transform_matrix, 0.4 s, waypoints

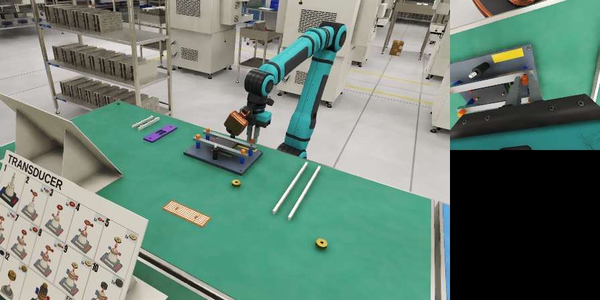R 370 -186 886, 0 -1 -100, 35 94 -1, 15. Camera 1453 -149 1460, -86 -11 -50, -16 99 6
matrix: -0.936 0.353 -0.002 0.370 0.353 0.936 -0.007 -0.186 0.000 -0.007 -1.000 0.886; gripper: 0.015

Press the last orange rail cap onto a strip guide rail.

matrix: -0.936 0.353 -0.001 0.370 0.353 0.936 -0.007 -0.186 -0.002 -0.007 -1.000 0.873; gripper: 0.000
